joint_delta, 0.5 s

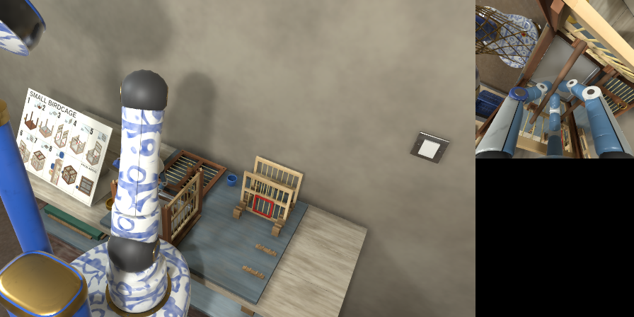R joints -16 19 18 126 -9 36 37, 363 186 181, -1 0 -100, 100 5 -1, 12, tips 0 -14 148, 13 7 146, -12 7 146. Torso joints 585. Base. Camera -366 -392 1107, 71 29 -64, 44 -89 9

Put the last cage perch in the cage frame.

R487521482506499471547489t500512495i495492496m504491497
